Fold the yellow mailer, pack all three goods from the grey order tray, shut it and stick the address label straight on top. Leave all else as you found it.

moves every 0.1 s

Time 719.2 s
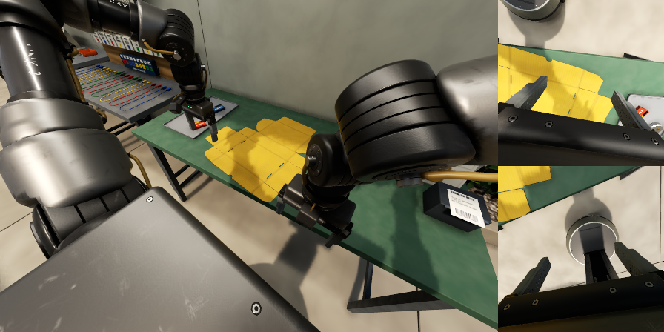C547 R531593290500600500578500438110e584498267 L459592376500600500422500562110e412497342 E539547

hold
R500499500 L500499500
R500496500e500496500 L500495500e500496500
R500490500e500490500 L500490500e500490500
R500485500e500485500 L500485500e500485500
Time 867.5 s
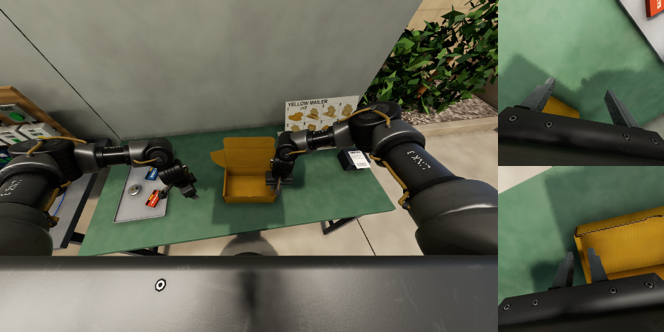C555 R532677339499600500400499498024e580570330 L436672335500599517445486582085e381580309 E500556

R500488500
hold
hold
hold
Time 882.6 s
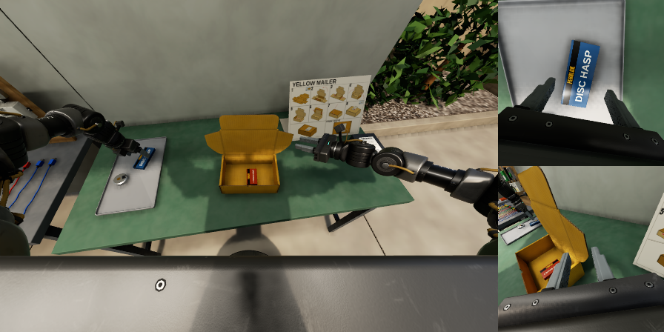C555 R550626366421531553556499583036e642580284 L366662376504597524599500486085e370562306 E500556

L500532508
L500518504
hold
hold
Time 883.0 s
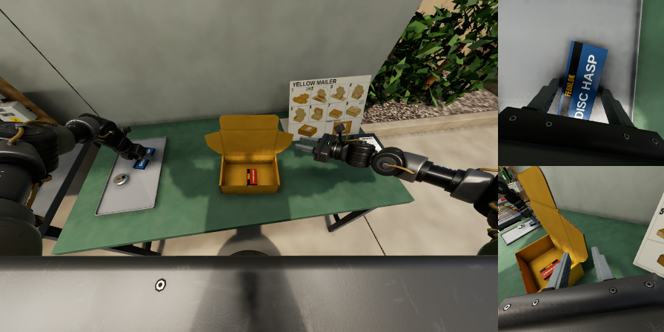C555 R550626366421531553556499583036e642580284 L366671378503597524599500488073e376569310 E500556

L500500500
L500500500500500500460
L500500500500500500460
L500500500500500500460
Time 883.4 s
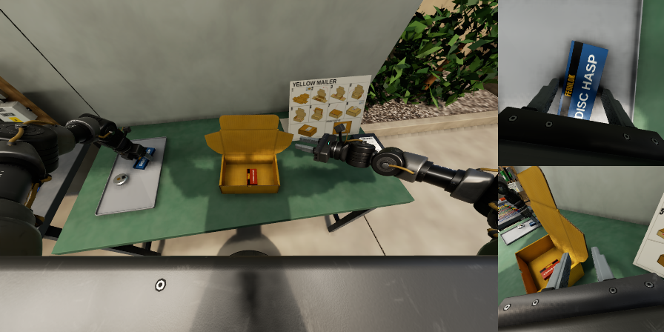C555 R550626366421531553556499583036e642580284 L366671378503597524599500488066e376569309 E500556

hold
L500500500500500500460
L500500500500500500490
L500500500500500500490
L500500500500500500490
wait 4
L500488500
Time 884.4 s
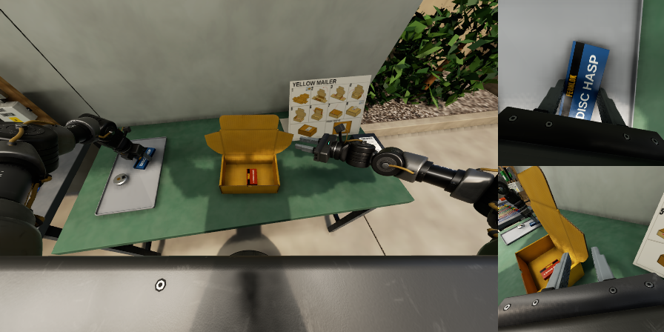C555 R550626366421531553556499583036e642580284 L366671378503597524599500488054e376569310 E500556

L501474500
L502452500
L508442496
L526447490500499500500e479460486
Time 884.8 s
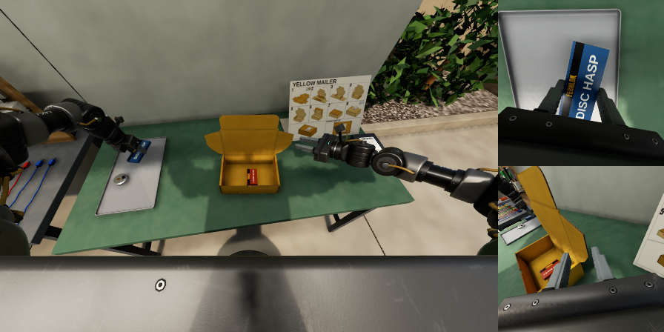C555 R550626366421531553556499583036e642580284 L367657378503597524599500488054e370558306 E500556

L546463482e484469487
L561482478500498500500
L565492476500498500500
L568499475500498499500
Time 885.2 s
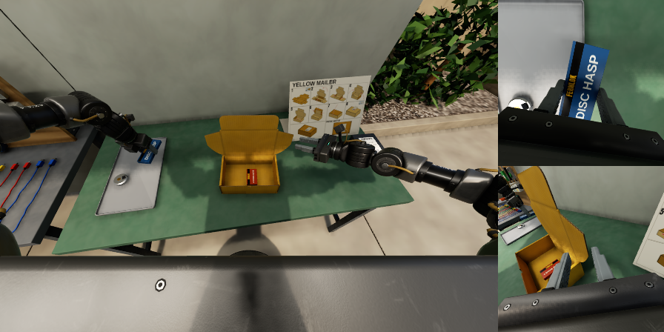C555 R550627366421531553556499583036e642581284 L390647369502597525600501491054e366551303 E500556

L567499474499498499500
L566500472499498499500e514501514
L566500471500498500500e518500518
L564500469500498500500e524500521
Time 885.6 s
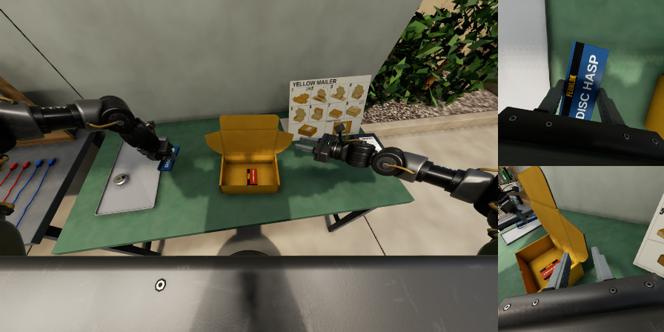C555 R550626366421531553556499583036e642580284 L415647359501597525600500494054e370550307 E500556

L564499468500498500500
L564499469499497500500
L564500471
L566501479500498500500
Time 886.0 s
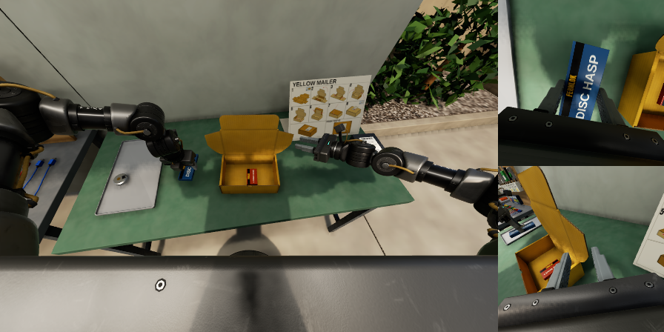C555 R550626366421531553556499583036e642580284 L439647347500597524600500497054e383552317 E500556

L569502488500498499500e562503532
L570503500500497500500
L571503508
L570503512500498500500
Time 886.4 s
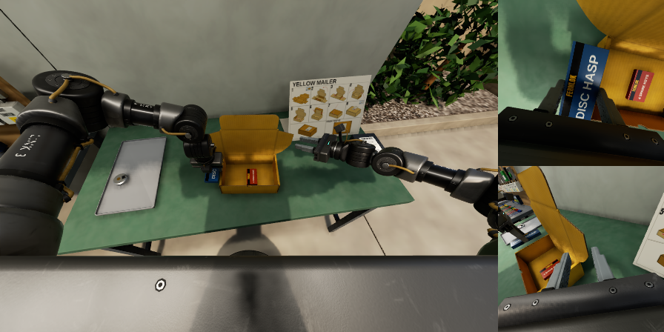C555 R550626366421531553556499583036e642580284 L465648348500597524600500500054e408554329 E500556

L567503513500498499500
L554502510
L538501507
L519500503
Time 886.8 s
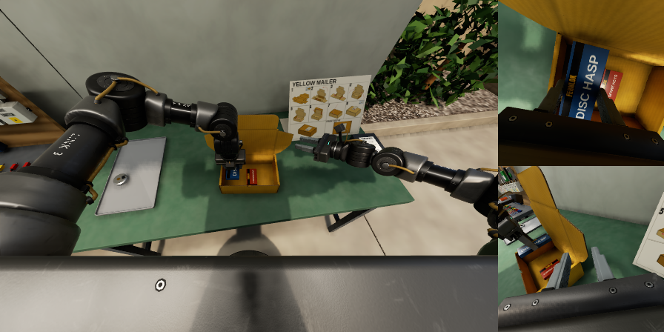C555 R550626366421531553556499583036e642580284 L484649351500597524600500501054e428556332 E500556

L507500501
hold
hold
hold
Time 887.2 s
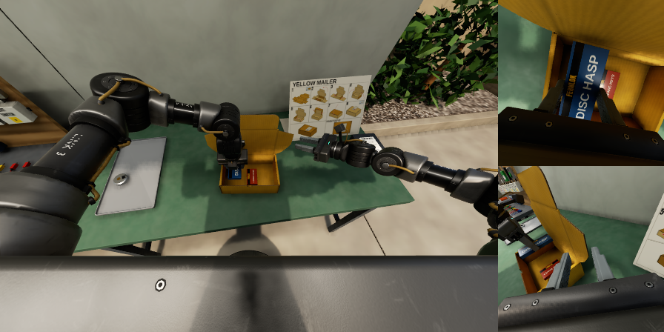C555 R550626366421531553556499583036e642580284 L485649351500597524600500501054e430556332 E500556

L500517500
L500534501
L499547500
L499545501501500500500e507529495
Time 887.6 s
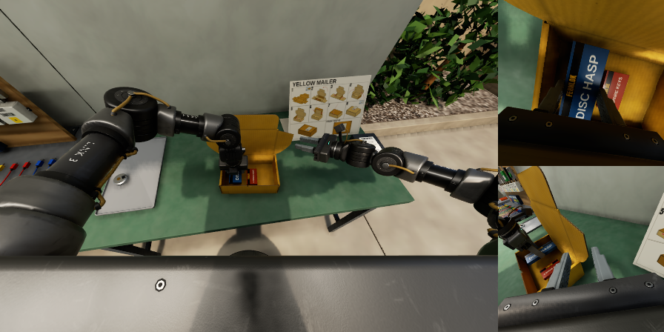C555 R550626366421531553556499583036e642580284 L485662352500597524600500501054e431564332 E500556

L499535500
L500522500
L501511499
L500506499500500500510
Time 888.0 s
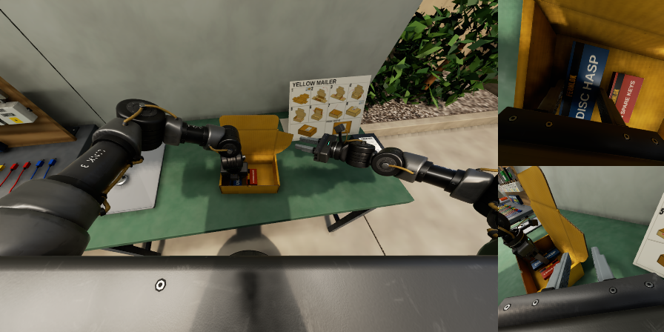C555 R550627366421531553556499583036e642580284 L485670352500597524600500501054e433571330 E500556

L500503500
hold
hold
hold
hold
